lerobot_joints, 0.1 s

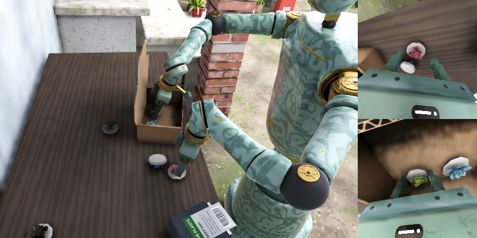R joints 96 13 -105 76 -130 78 -131, 604 -45 22, 32 0 -95, 1 100 1, 53. L joints 84 57 -83 114 99 -95 71, 495 256 61, 20 -4 -98, 26 97 2, 72. Torso joints 275. Base. Camera 547 835 721, -3 -77 -64, -100 -2 8
{"right_j1.pos": 96.0, "right_j2.pos": 12.6, "right_j3.pos": -105.4, "right_j4.pos": 76.5, "right_j5.pos": -130.3, "right_j6.pos": 78.0, "right_j7.pos": -130.6, "right_grip.pos": 49, "left_j1.pos": 83.7, "left_j2.pos": 57.1, "left_j3.pos": -82.6, "left_j4.pos": 113.9, "left_j5.pos": 99.4, "left_j6.pos": -95.2, "left_j7.pos": 71.1, "left_grip.pos": 66, "t1.pos": 274.8, "forward.pos": 0.0, "left.pos": 0.0, "turn_left.pos": 0.0}

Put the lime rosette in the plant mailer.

{"right_j1.pos": 96.0, "right_j2.pos": 12.5, "right_j3.pos": -105.3, "right_j4.pos": 76.2, "right_j5.pos": -130.2, "right_j6.pos": 78.1, "right_j7.pos": -130.8, "right_grip.pos": 54, "left_j1.pos": 81.4, "left_j2.pos": 55.8, "left_j3.pos": -82.9, "left_j4.pos": 112.0, "left_j5.pos": 96.4, "left_j6.pos": -93.0, "left_j7.pos": 69.8, "left_grip.pos": 63, "t1.pos": 274.8, "forward.pos": -0.1, "left.pos": 0.1, "turn_left.pos": 0.0}
